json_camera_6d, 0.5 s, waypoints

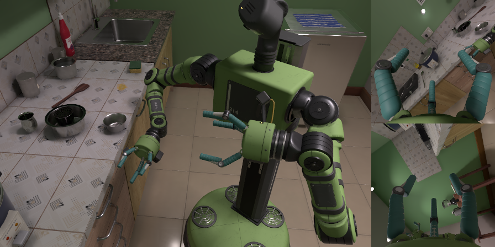R -179 164 943, -34 65 -68, -6 71 70, 76. L 45 17 645, -93 -17 33, 37 -31 87, 102. Camera 924, 0 -78 -62
{"right": {"position": [-0.179, 0.164, 0.943], "rotation": [-0.940, -0.280, 0.196, -0.065, 0.709, 0.703], "gripper": 0.076}, "left": {"position": [0.045, 0.017, 0.645], "rotation": [0.046, -0.933, -0.356, 0.373, -0.315, 0.873], "gripper": 0.102}}

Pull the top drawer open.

{"right": {"position": [-0.192, 0.216, 0.999], "rotation": [-0.771, -0.281, 0.572, 0.306, 0.624, 0.719], "gripper": 0.066}, "left": {"position": [0.045, 0.017, 0.645], "rotation": [0.047, -0.933, -0.356, 0.373, -0.315, 0.873], "gripper": 0.102}}
